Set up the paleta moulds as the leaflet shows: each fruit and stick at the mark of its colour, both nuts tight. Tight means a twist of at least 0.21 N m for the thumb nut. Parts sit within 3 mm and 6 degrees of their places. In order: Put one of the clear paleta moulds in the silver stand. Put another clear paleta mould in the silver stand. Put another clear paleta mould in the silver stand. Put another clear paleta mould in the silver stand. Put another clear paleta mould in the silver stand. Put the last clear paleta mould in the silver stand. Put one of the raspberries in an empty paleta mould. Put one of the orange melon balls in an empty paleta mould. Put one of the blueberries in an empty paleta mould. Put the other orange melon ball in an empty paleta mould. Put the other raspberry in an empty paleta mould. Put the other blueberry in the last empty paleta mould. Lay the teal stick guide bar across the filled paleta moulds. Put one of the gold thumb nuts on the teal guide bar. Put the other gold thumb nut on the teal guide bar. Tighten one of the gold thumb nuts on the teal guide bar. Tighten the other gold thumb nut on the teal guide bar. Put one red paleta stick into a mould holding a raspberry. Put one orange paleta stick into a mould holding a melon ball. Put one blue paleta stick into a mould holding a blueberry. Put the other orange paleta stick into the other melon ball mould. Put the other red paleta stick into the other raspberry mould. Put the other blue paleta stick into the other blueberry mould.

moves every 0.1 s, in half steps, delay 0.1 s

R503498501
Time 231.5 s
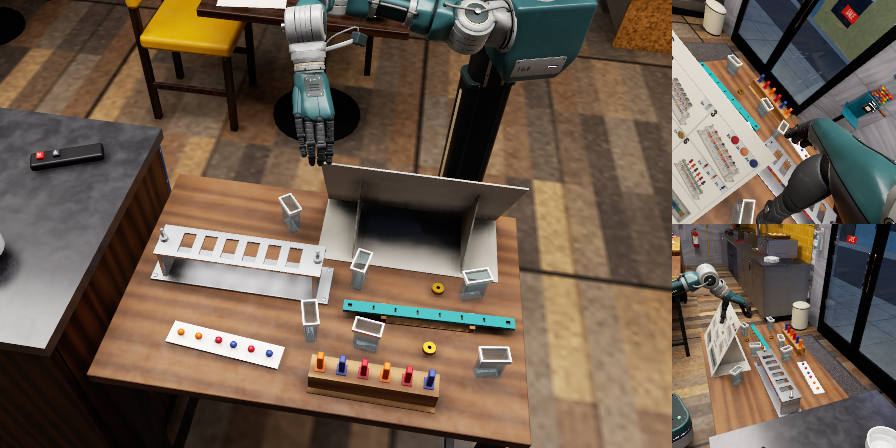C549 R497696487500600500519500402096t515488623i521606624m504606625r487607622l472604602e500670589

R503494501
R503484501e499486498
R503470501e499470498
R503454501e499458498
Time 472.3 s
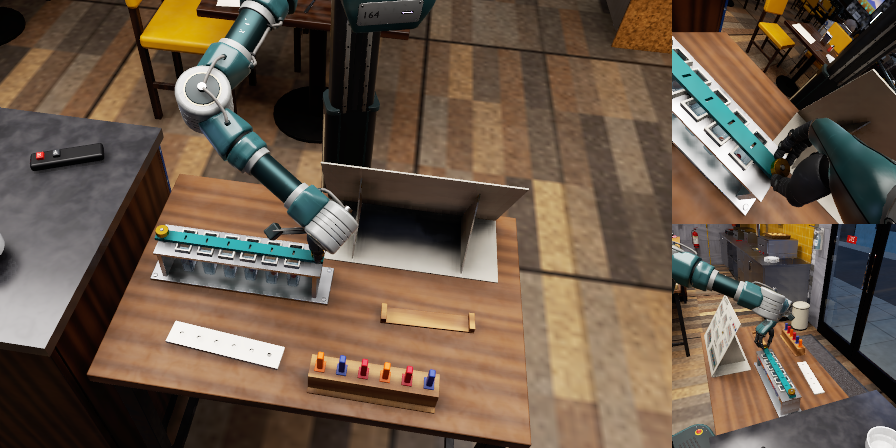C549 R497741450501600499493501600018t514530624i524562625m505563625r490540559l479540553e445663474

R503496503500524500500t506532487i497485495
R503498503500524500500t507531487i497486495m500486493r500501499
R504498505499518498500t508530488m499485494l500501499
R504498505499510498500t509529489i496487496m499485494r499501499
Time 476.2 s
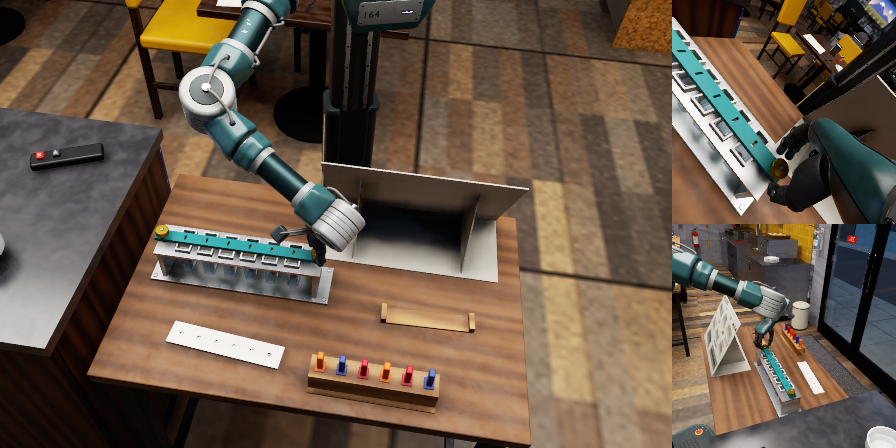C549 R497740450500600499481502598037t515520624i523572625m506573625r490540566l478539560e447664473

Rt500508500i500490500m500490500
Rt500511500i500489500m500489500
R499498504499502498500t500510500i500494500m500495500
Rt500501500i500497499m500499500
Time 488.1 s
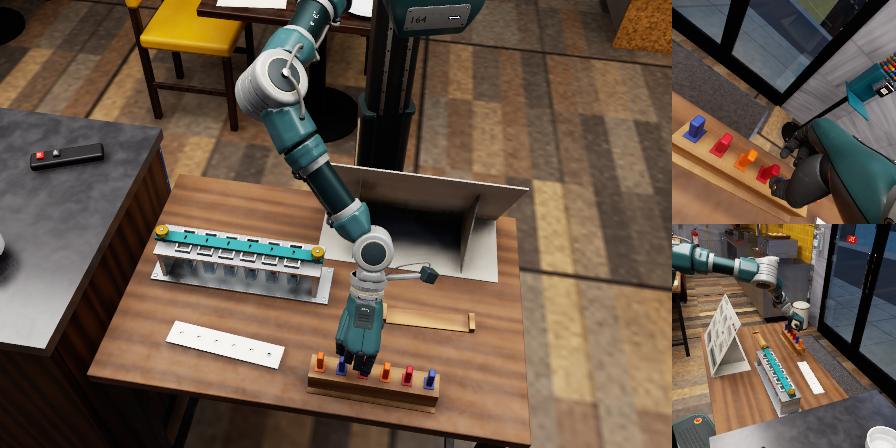C549 R521745391502600499485500401014t515527624i516569625m506543575r490540566l478539560e476647463

R503524503t500504500
Rt500504500i500496500
Rt500504500i500496500
Rt500504500i500496500
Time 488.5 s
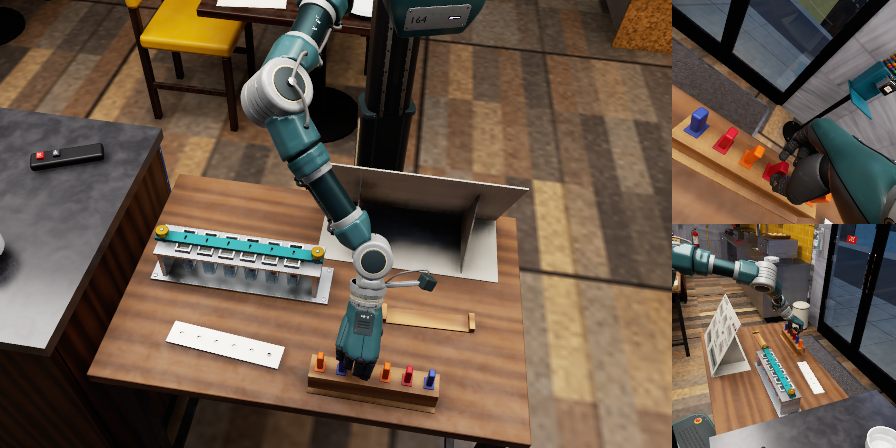C549 R522749390502600499485500401008t515531624i516565625m507543575r490540566l478539560e478650463

Rt500504500i500496500
Rt500504500i500496500
Rt499500500i500499500
Rt500504498i500496498m500500499r500500499l501500499
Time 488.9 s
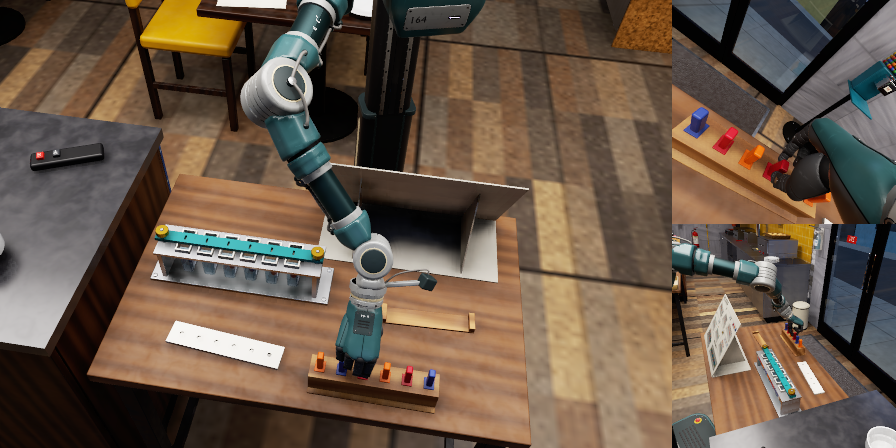C549 R522749391502600499485499401004t515534625i516562626m507543575r490540566l478539560e478650463

R501482504t501509497i501492497m500500497r500500497l501500497
R501460504t501512496i501490497
R501436502m500500497r500500497l501500497
R501428504500502500500t501510497m500500497r500500497l501500497
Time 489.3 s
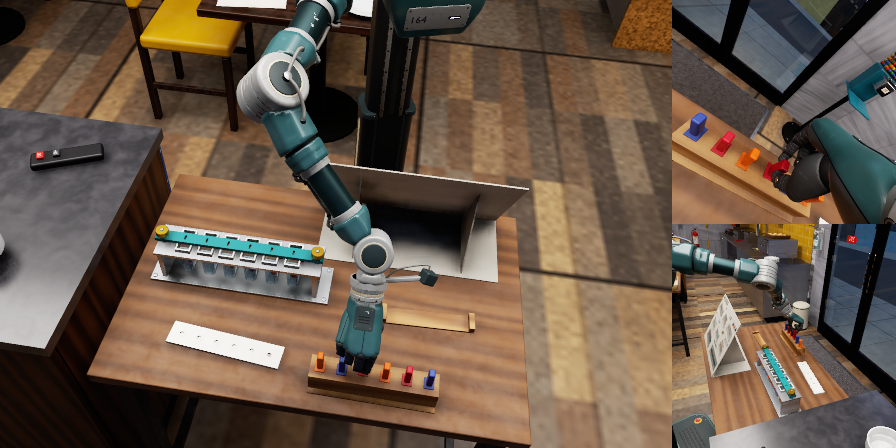C549 R522743391502600499485499401002t515535624i515561625m507543572r490540563l479539557e475646463

R491432518500512500500m500500497r500500497e474456505
R482446538502526499500m500500497r500500497l500500498e473464507
R472460554502550499500m500500497r500500497l500500498e477478508
R471470561502572499500e492492503
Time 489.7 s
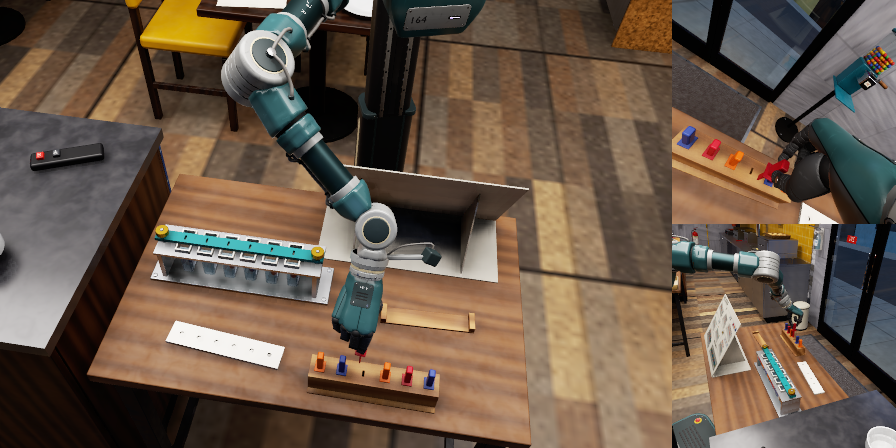C549 R519732395502600499473500404002t515535624i515561625m507544568r490540560l479539554e471639464

R471478561500588500500m500500497r500501498l500501498e506504498
R472482559501596502500e520510491
R471486557503598501500m500500497e522512490
R471486557503598501500m500501498r499501499l500501499e520510491
